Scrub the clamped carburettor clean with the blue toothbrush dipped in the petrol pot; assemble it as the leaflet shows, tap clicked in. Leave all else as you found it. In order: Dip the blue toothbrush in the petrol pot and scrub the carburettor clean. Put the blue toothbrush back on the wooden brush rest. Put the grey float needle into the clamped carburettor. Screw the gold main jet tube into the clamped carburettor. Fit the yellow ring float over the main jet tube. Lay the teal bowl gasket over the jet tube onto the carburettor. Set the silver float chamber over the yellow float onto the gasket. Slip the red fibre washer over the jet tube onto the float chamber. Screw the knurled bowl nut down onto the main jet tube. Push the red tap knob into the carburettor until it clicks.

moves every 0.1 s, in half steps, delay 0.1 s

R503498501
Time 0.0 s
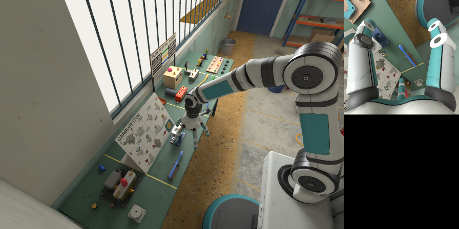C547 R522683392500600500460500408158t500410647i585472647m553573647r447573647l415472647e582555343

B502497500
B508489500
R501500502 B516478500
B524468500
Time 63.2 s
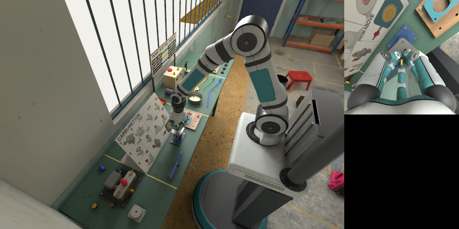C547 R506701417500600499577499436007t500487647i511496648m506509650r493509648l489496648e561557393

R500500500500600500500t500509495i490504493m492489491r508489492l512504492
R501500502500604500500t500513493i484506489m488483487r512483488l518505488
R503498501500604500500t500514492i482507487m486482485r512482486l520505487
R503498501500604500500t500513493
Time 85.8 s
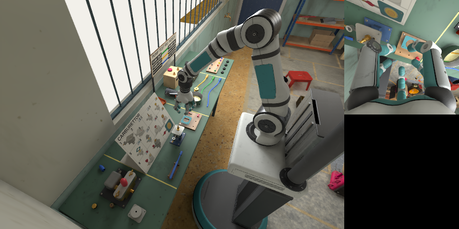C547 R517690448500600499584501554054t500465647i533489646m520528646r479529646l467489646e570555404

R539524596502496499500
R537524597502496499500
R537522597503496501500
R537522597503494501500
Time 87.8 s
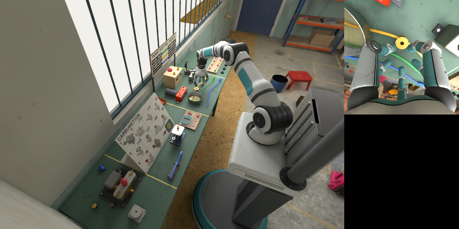C547 R552714542501600500575500566054t500465647i533489646m520528646r479529646l467489646e578606455

R501498497
hold
hold
R500498496
hold
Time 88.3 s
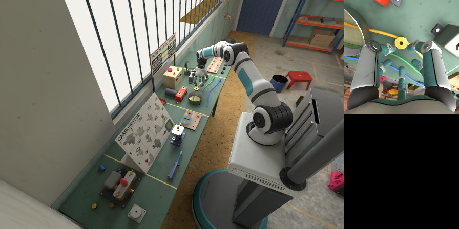C547 R552714542501600500575499566054t500465647i533489646m520528646r479529646l467489646e578605455

R500496496
hold
hold
hold
R488514496501500502500
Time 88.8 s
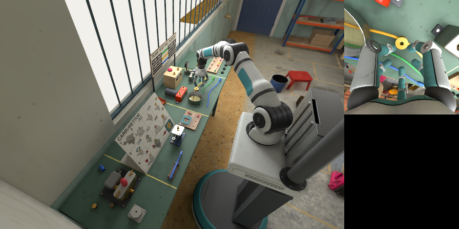C547 R552714542501600500575499566054t500465647i533489646m520528646r479529646l467489646e577605455

R476532496
R478542495
R486540497
R493538497501500502500
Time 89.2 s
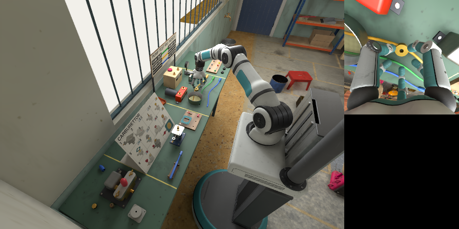C547 R547721542500600500575500566054t500465647i533489646m520528646r479529646l467489646e575611456

R500532496
R501516497
hold
hold
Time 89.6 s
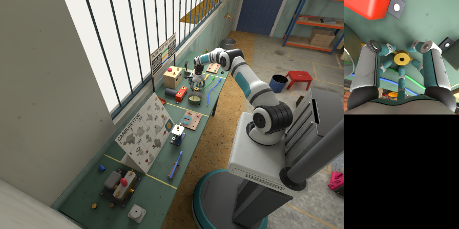C547 R547727542500600500575500566054t500465647i533489646m520528646r479529646l467489646e575614457

Rt500502500i499501500m499499500r500499500l501500500
Rt500505500i496502500m497497500r502497500l504501500
hold
Rt500505500i495501500m498497500r502497500l504501500
Rt500505500i495501500m498496500r502497500l504501500
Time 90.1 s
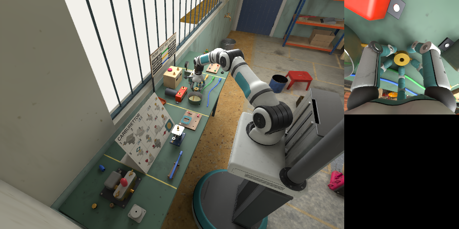C547 R547727542500600500575500566047t500470647i530491647m518525646r481526646l470490646e575614457

Rt500505500i495501500m498496500r502497500l504501500
Rt500505500i495501500m497496500r502497500l504502500
Rt500505500i495502500m497497500r502497500l504502500
Rt500505500i495502500m497496500r503497500l504502500
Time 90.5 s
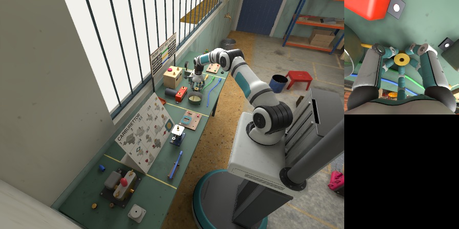C547 R547727542500600500575500566038t500475647i525492647m516522646r483523646l474492646e575614457

Rt500499500i495502500m501500500r503497500l504501500
Rt500502499i498501499m499498499r501499500l501500500
Rt500505497i494502496m496494496r503495497l505501497
Rt500509496i489503494m493490495r506492495l510503495
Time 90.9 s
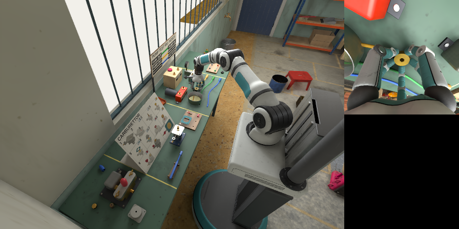C547 R547727542500600500575500566035t500477647i523493647m515521647r484522647l476492647e575614457

Rt500510495i487504493m492489494r507490494l512504494
Rt500509496i488504494l511504495
hold
hold
R502474499
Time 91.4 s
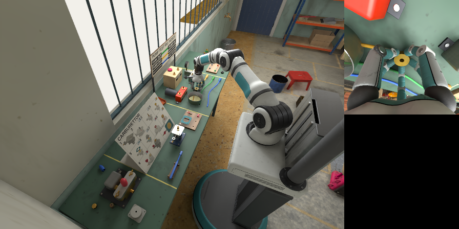C547 R547727542500600500575500566033t500478646i522493646m514521646r484521646l477492646e575614457

R501450495
R493432474
R485428448
R476438426
